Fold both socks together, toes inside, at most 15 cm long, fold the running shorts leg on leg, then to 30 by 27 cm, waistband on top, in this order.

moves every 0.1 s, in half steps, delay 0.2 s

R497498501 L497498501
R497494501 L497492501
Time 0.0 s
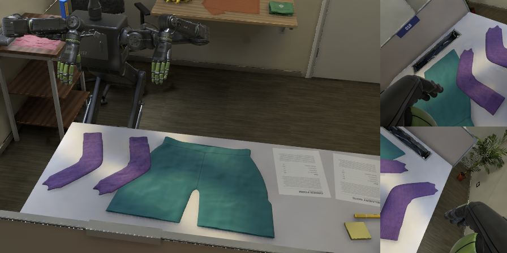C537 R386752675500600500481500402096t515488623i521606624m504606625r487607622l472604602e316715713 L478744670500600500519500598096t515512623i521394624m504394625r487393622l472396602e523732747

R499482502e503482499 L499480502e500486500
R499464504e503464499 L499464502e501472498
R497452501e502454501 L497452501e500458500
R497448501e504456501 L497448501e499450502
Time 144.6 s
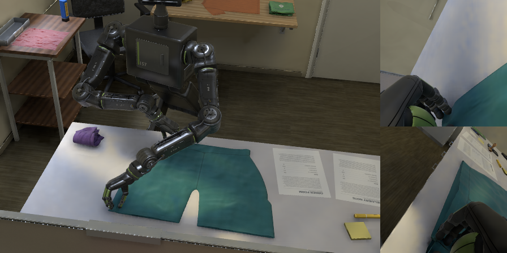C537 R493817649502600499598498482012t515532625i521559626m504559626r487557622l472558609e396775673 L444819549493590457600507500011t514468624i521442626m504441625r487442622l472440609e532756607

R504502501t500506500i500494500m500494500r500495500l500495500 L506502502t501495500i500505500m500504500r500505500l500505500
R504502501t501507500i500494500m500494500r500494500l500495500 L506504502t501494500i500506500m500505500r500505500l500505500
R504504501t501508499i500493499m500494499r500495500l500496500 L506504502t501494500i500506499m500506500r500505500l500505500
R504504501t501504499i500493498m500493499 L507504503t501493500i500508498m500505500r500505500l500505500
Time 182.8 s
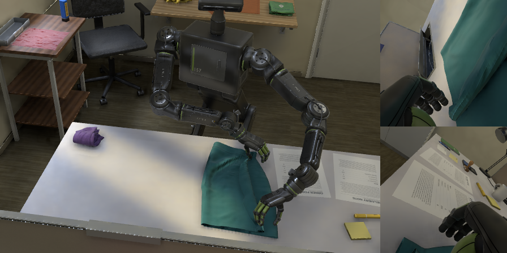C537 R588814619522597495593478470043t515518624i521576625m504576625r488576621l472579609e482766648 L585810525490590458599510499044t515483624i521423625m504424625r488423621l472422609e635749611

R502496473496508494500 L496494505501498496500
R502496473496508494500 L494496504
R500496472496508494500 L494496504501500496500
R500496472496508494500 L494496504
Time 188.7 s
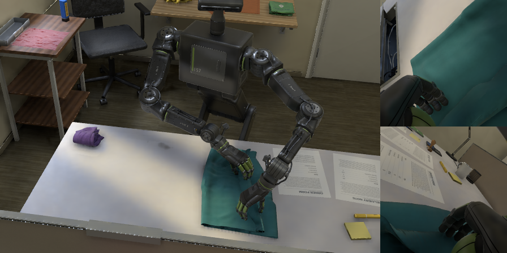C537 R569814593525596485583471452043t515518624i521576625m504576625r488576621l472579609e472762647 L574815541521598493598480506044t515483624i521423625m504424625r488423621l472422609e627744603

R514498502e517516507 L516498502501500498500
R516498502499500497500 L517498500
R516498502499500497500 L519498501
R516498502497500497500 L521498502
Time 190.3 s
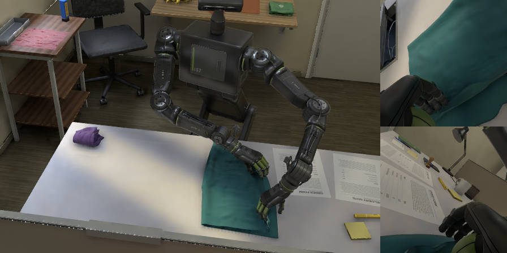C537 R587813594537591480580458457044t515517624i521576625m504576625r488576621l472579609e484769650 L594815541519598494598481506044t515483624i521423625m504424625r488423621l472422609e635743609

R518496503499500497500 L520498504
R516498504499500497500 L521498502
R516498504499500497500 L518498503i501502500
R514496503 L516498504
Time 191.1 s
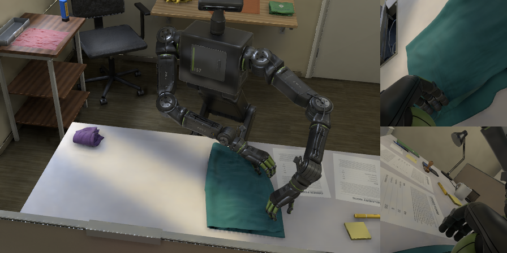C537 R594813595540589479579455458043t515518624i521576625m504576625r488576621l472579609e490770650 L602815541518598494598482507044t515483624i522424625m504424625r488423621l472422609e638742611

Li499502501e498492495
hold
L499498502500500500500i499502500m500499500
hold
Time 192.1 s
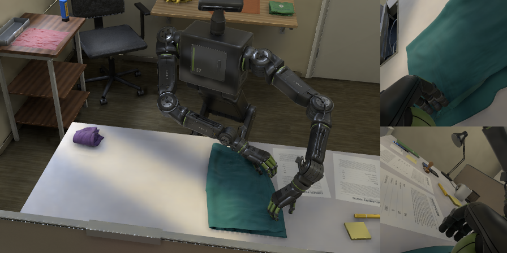C537 R594813595540589478579455458043t515518624i521576625m504576625r488576621l472579609e490769650 L602815541518598494598483507043t515483624i520425626m504423626r488423621l472422609e638741611

R496486505e497502501 L507488503499500502500i500500499m500501500
R493484506 L503484503499500504500
R491482507502502501500 L501480503500500504500
R486480507502504501500 L500478504500498504500
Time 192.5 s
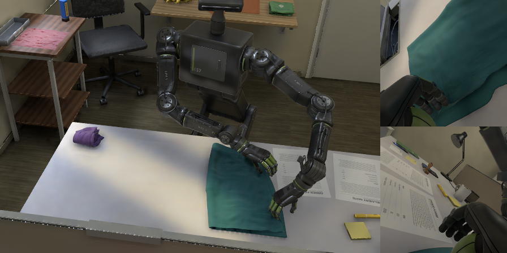C537 R594810595540589478579455458043t515518624i521576625m504576625r488576621l472579609e489770651 L604813542516599494599485507043t515483624i521424625m504424626r488423621l472422609e640740612

R482480508501506503500 L502474505499498504500i500500501
R479476509500506504500 L501470507499498504500
R482476508501506503500 L501470507500498504500
R489486506 L500482504
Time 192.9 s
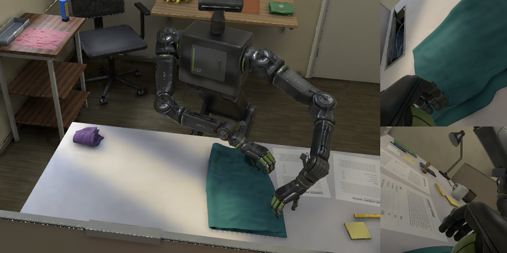C537 R591807596538590478578456455043t515518624i521576625m504576625r488576621l472579609e485772652 L605809542513599494599487508043t515483624i521424625m504424626r488423621l472422609e642738613

L499492502499500502500
R497498501
hold
R497498503t500496500i500504500m500504500r500504500l500504500 L496496505t500504500i500496500m500496500r500496500l501495500
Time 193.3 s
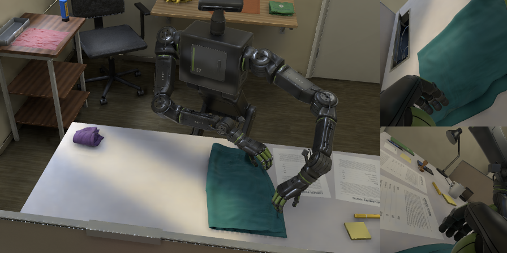C537 R589805597537590478577457453043t515518624i521576625m504576625r488576621l472579609e484773652 L605806542511599494599490508043t515483624i521424626m504424626r488423621l472422609e642738614

R486494507501504503500 L490494509500498500500
R475492509501508503500 L482490512501496503500
R467490513501510503500t500498500e474504505 L477486514500496504500l500499500
R462488513501510503500e468496500 L474484516500496504500
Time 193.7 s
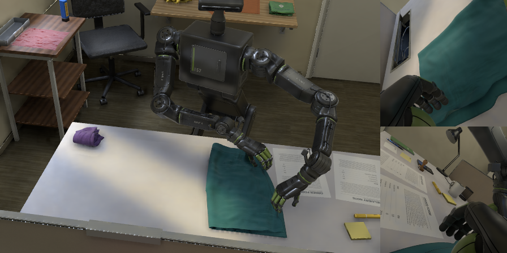C537 R586804597535591477576458451050t515514624i521580625m504580625r488580621l472583609e482774654 L603805543510599494599490510050t515486624i521421626m504420626r488420621l473417609e643737614

R458488513501512503500e465500505 L471484518500494504500
R453488515503514503500e463498507 L467484519500494504500
R448486516503514503500e459494505 L463484522500494504500
R445486514503514503500e459500510 L462482524500492504500
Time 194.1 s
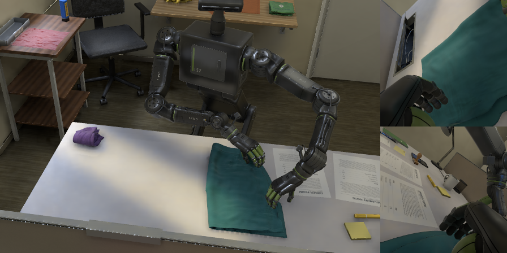C537 R576802600531592476572461443052t515513624i521580625m504580625r488580621l472583609e474774655 L596802547507600495599494514051t515486624i521420626m504420626r488419621l473417609e645736616

R441488517503516503500e463508517 L461482523500492504500
R439486517503516503500 L458482524500492506500
R438486516503516503500 L457482526500492506500
R433488516503518503500 L454482529500492506500
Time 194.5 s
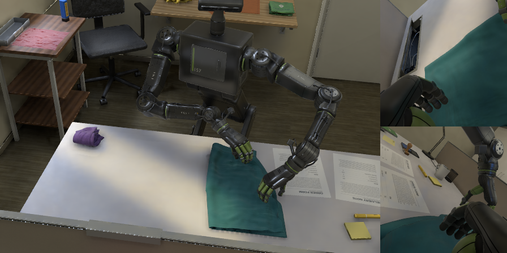C537 R565800603526593474567463435052t515513624i521580625m504580625r488580621l472583609e464775659 L589800551504600496598497519051t515486624i521420626m504420626r488419621l473417609e647734618

R430488517503520503500 L452484528500492506500
R429488516505518504500 L449488529500492506500
R429490515505518504500 L449490529500492506500
R428492514505520504500 L449492529500492504500
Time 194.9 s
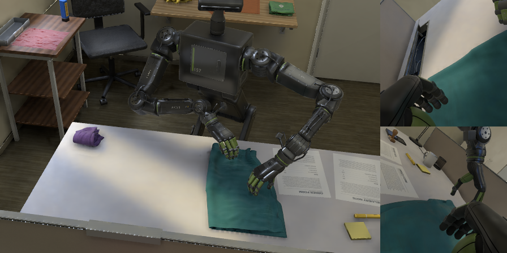C537 R550797606521594473558466426052t515513624i521580625m504580625r488580621l472583609e455777665 L578796557500600495597502525051t515486624i521420626m504420626r488419621l473417609e648734619

R426492513504520501500 L449494531500492504500
R425494515504518501500 L448494533500492506500
R423494514505518504500 L448494533500492506500
R424494512505518504500 L446494532498492506500
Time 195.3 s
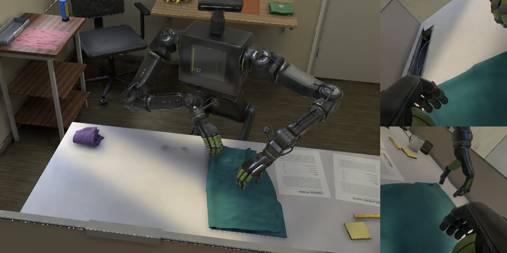C537 R534796609515595474546469417052t515513624i521580625m504580625r488580621l472583609e446777673 L567795563496600495595505531051t515486624i521420626m504420626r488419621l473417609e648734619

R425494509506520502500 L447494530499492504500
R425496509506520502500 L449494531500494504500
R427496509504518501500 L451494532500494506500
R426494507504516501500 L451496532499492504500e486506486
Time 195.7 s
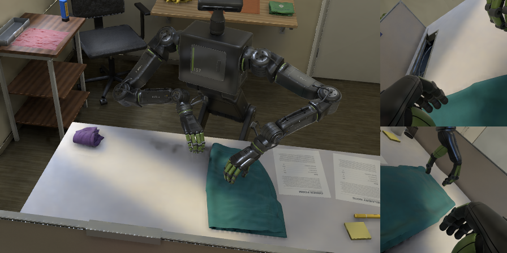C537 R517795611510596475534474410052t515513624i521580625m504580625r488580621l472583609e437775680 L555794570492600494593509536051t515486624i521420626m504420626r488419621l473417609e646736617

R429494506504516501500 L451496532499492504500
R431496506504516501500 L451494530499494504500
R433498505504516501500 L454496529499494504500
R436496504504516501500 L456496528499494504500
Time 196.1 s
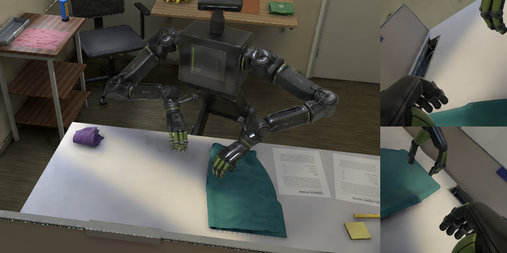C537 R501794613506597477523477405052t515513624i521580625m504580625r488580621l472583609e429771689 L544794576489599493590513541051t515486624i521420626m504420626r488419621l473417609e642739613

R438496503504514501500 L459498527500494504500
R441498502504514501500 L460498525499494502500
R445498502504512501500 L462496524499494502500
R449498503502512501500 L465498523499496502500
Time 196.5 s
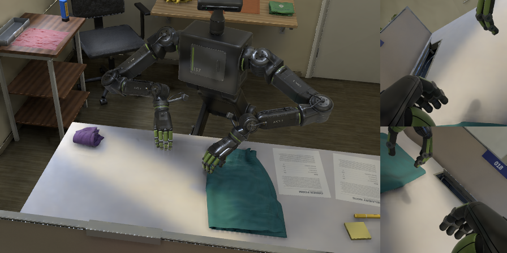C537 R485794613502598480511480403052t515513624i521580625m504580625r488580621l472583609e424768695 L534793582487599492588515546051t515486624i521420626m504420626r488419621l473417609e636744610

R454498503502510501500e481478520 L469498522499496502500
R459498501503510499500 L472498521
R465496501503508499500 L476498516499498502500
R471498501502506501500 L480498511499498502500
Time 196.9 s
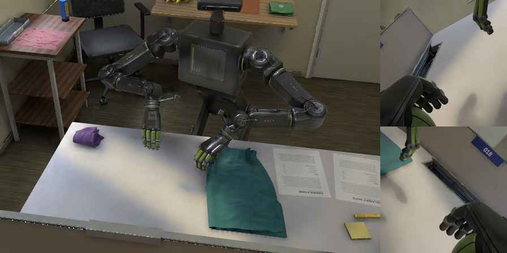C537 R476793614500598482504482402052t515513624i521580625m504580625r488580621l472583609e420763700 L528793587486599492586516548051t515486624i521420626m504420626r488419621l473417609e631748607

R485498500 L490498509
hold
hold
R501498503
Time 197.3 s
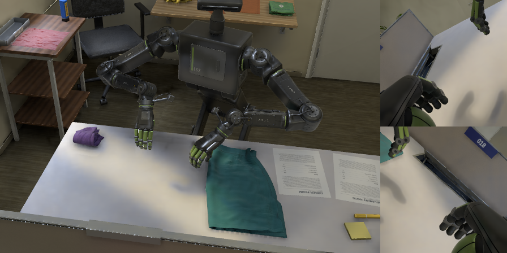C537 R471793613500599483500483401052t515513624i521580625m504580625r488580621l472583609e419762702 L524793589485599491586517549051t515486624i521420626m504420626r488419621l473417609e629750606

hold
hold
L500500500
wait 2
L501498503
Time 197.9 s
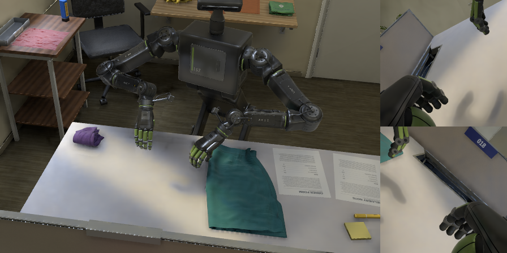C537 R471793614500599483500483401052t515513624i521580625m504580625r488580621l472583609e419762702 L524793588485599491586517549051t515486624i521420626m504420626r488419621l473417609e629750606

B498501505
B492505517
B483509533
B475513547
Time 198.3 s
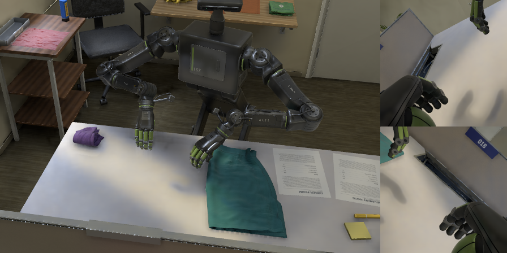C537 R475794612501599483503483402052t515513624i521580625m504580625r488580621l472583609e420762700 L529794589486599491584517552051t515486624i521420626m504420626r488419621l473417609e632750609

B470515558
B467517565
B465518568
B466517567
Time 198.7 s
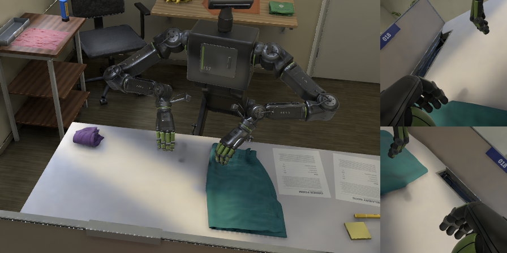C537 R501793612503598483519483403052t515513624i521580625m504580625r488580621l472583609e433762689 L558793598487598489575517564051t515486624i521420626m504420626r488419621l473417609e657750635

B469515561
B474513552
B480510539
B488506523
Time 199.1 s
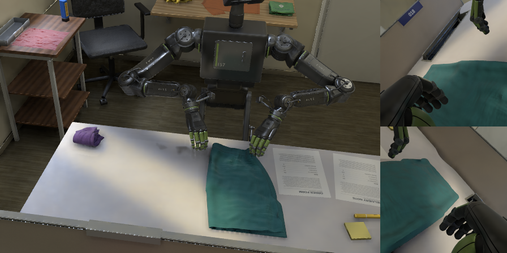C537 R530793616506599484536483408052t515513624i521580625m504580625r488580621l472583609e449762679 L589793613489598486561518577051t515486624i521420626m504420626r488419621l473417609e679750668

hold
hold
hold
hold
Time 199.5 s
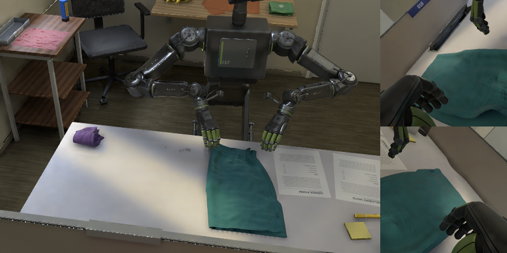C537 R535793617507599484540483410052t515513624i521580625m504580625r488580621l472583609e453762677 L595794616490598486558517579051t515486624i521420626m504420626r488419621l473417609e683750675

hold
hold
hold
hold
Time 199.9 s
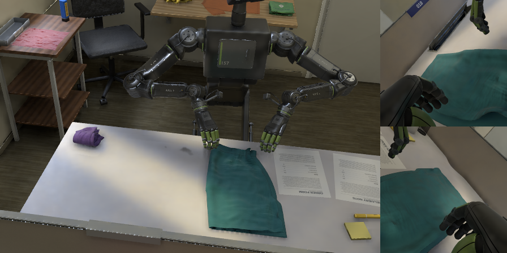C537 R536793617507599484540483410052t515513624i521580625m504580625r488580621l472583609e453762677 L595793616490598486558517579051t515486624i521420626m504420626r488419621l473417609e683750675

R501502513503500499500 L479504509502500501500
R505506526 L458508518506500502500
R505510530503500499500 L452512522506500500500
R505510530505500498500 L455512521506500500500
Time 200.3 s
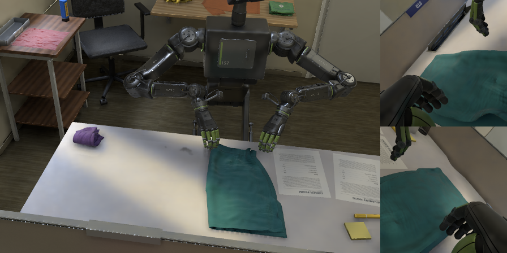C537 R536794620507599485540484410052t515513624i521580625m504580625r488580621l472583609e452763678 L591795618489599488558516580051t515486624i521420626m504420626r488419621l473417609e681752673

R507510526505500498500 L458514520506502500500
R507510525504498500500 L461514517506502500500
R505512524504498500500 L465514516506500502500
R506512522505500498500 L468516515506498502500
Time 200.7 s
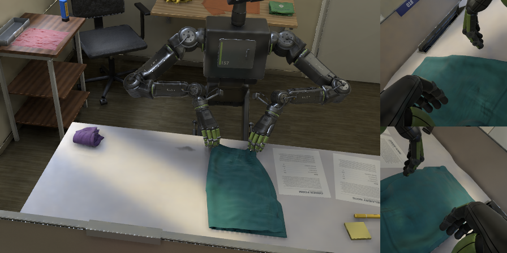C537 R538797626508599489540486409052t515513624i521580625m504580625r488580621l472583609e452764680 L581798622489599493559512580051t515486624i521420626m504420626r488419621l473417609e674757668

R507510520 L471516514504500500500
R508512518503500499500 L476516512504500500500
R507514516504500500500 L482518512504498500500
R506514513504500500500 L485518511
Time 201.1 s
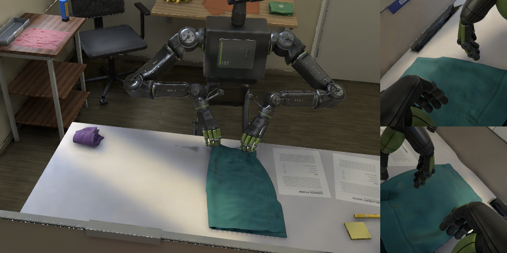C537 R539801630510599492540489409052t515513624i521580625m504580625r488580621l472583609e453766681 L574802625488599498558509581051t515486624i521420626m504420626r488419621l473417609e669762666

R504514512504500500500 L490518509503500499500
R504514510 L493518508503500497500
R507514509503500499500 L495522507503498497500
R506516507503502499500 L498526506503496499500
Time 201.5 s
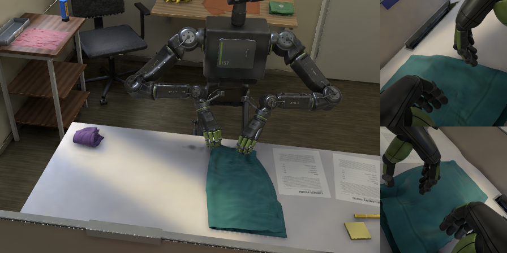C537 R540804632510599495540491409052t515513624i521580625m504580625r488580621l472583609e453768682 L572806627489599500558507581051t515486624i521420626m504420626r488419621l473417609e666764665

R506518507504504500500 L500528506503496499500
R508518507 L500526506e495506502
R507516505502502501500 L499520504501498498500
R506514502502504501500 L501512503501498498500
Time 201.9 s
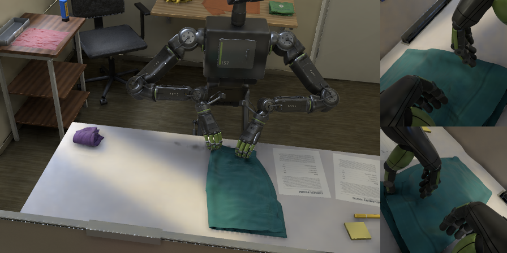C537 R542808634510599498538494408052t515513624i521580625m504580625r488580621l472583609e455770683 L572813628491600502556504583051t515486624i521420626m504420626r488419621l473417609e665767666

R507512505 L505508504
R507510505502502501500 L509502504
R507508503502502501500 L512500503
R508506501502502501500 L514500502
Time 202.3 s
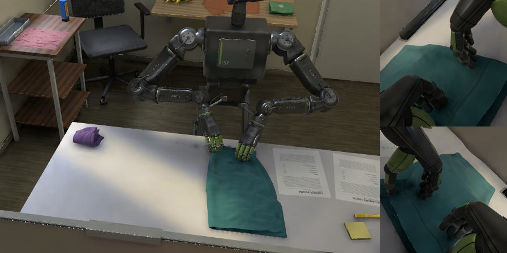C537 R543811634510600499536495407052t515513624i521580625m504580625r488580621l472583609e457772683 L573815628491600502555503583051t515486624i521420626m504420626r488419621l473417609e665767667

R506506500 L517498500
R506506502 L517498500
R505506504 L514500502
R504506501 L514500502
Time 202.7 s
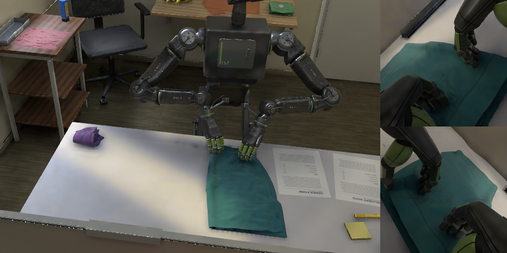C537 R544813634510600500536496407052t515513624i521580625m504580625r488580621l472583609e459774682 L576815628491600502555503583051t515486624i521420626m504420626r488419621l473417609e668766669

R502506501 L516498502
R501506503 L516498502
R503506503 L514500503
R504504501 L512500503
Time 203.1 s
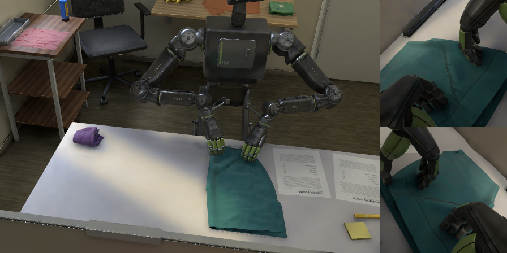C537 R545815634509600500536496407052t515513624i521580625m504580625r488580621l472583609e459775683 L579815628491600502555503583051t515486624i521420626m504420626r488419621l473417609e671765670

L508500501
L504498501
hold
hold
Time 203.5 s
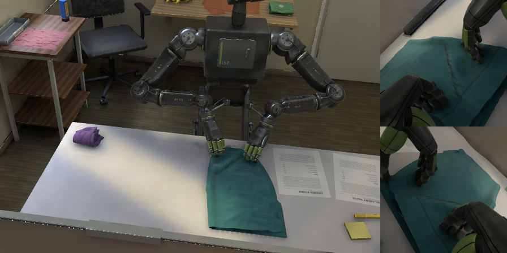C537 R545815634509600500536496407052t515513624i521580625m504580625r488580621l472583609e460775683 L581816628491600502555503583051t515486624i521420626m504420626r488419621l473417609e672764671

hold
hold
hold
R501498503
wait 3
R500500500 L495498502
R498500499 L490498503
R498500499 L490498503
R498502499 L491498501
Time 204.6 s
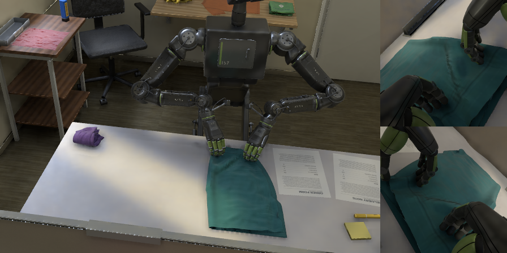C537 R545816634510600500536496407052t515513624i521580625m504580625r488580621l472583609e460775683 L580815628491600502555503583051t515487624i521420626m504420626r488419621l473417609e671765671

R497502501 L494500500
R497502501 L494502500
R497504501 L496506500
R498504499 L497508501
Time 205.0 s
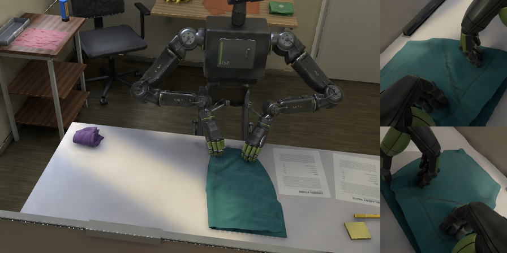C537 R545816634510600500536496407052t515513624i521580625m504580625r488580621l472583609e459775683 L579816628491600502555503583051t515487624i521420626m504420626r488419621l473417609e670766670

R500502500 L497504501
Lt499500500
Rr500501501 L500498500
Lm499499500
hold
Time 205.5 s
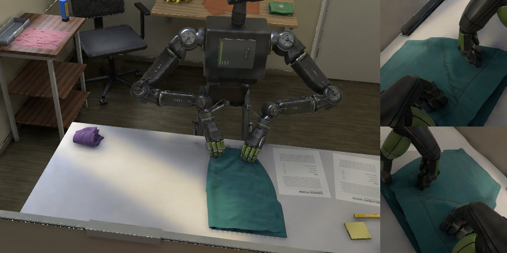C537 R545817634510600499536496407052t515513624i521580625m504580625r488581622l472583609e459775683 L578817628491600502555503583052t515487624i521420626m504420625r488419621l473417609e669766670

hold
Rm499501500
R499502502e498496495 L500500500
Rr500500499 L500504500
hold
Lm501499500
Lt500499500i500499500
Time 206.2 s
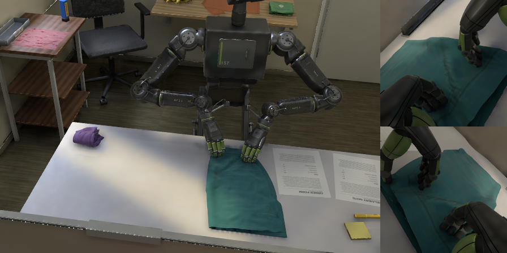C537 R545817634510600499536496407052t515513624i521580625m504580625r488581621l472583609e459775683 L578817628491600502555503583052t515487624i521420626m504420625r488419621l473417609e669767670

Ri500501500
Rm500501501
hold
R498502499t500505500i500495500m500496500r500495500l500495500 Lt500495500i500505500m500505500r500505500l500505500
R499502497m500495500 L498502499
R501502496t500505500i500495500m500495500r500495500l500495500 L497502497t500495500i500505500m500505500r500505500l500504500
R501502496t500504500i500495500m500495500r500496500l500495500 L495502496t500496500i500506500m500505500r500505500l500504500
R501502496t500504500i500495500m500495500r500495500l500495500 L497502497t500496500i500507500m500505500r500505500l500505500
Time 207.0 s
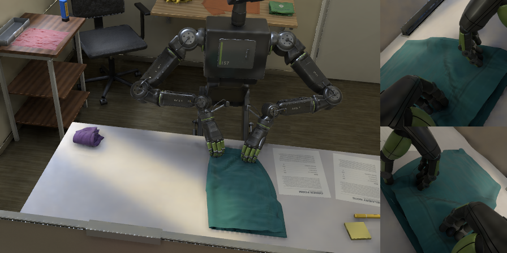C537 R545817633510600499536496407044t515517624i521576625m504576625r488577621l472578609e459775682 L578817627491600502555503583044t515484624i521424626m504424625r488424621l473422609e669767670

R501502496t500504500i500495500m500496500l500495500 L497502497t500496500i500507500m500505500r500505500
R501502496t500504500i500495500m500496500r500496500l500495500 L497502497t500495500i500507500m500505500r500505500l500505500
R501502496t500505500i500495500m500496500r500496500l500495500 L497502497t500495500i500507499m500505500r500504500l500505500
R501502496t500505500i500495500m500496501r500496500l501495500 L497502497t500494500i500507499m500505500r500504500l500505500
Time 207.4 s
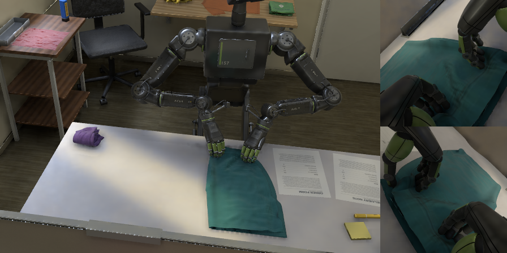C537 R546817632510600499536496407035t515520625i521570625m504571625r488572621l472571609e460775682 L577817626491600502555504583035t515481625i521432626m504430625r488431621l472427609e668767669

R501502496t500505500i500495500m500496501r500496500l501495500 Lt500494500i500507500m500505500r500504500l500505500
R501502496t500506500i500494500m500496501r500496500l500495500 L498502499t500494500m499505500r500504500l500505500
R501502496t500506500i500494500m500495500r500496500l500495500 L497502497t500493500i500506500m499505500r500505500l500505500
R501504496t500507500i500494500m500495500r500496500l500495500 L497502497t500493500i500507500m500505500r500505500l500505500
